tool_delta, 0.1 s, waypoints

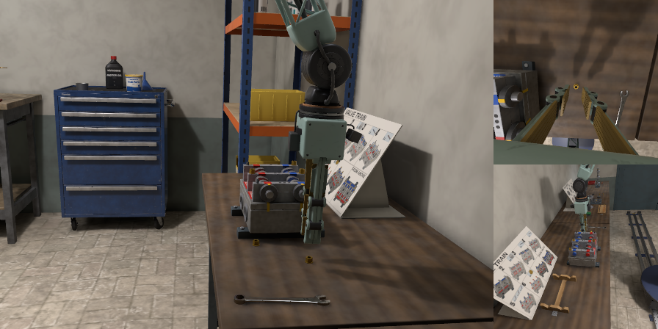R 149 349 900, -1 100 1, 2 1 -100, 34. Base. Camera 427, 1 23 97, 100 -3 0

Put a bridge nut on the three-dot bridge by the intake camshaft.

R501501517499502500500 B501500500
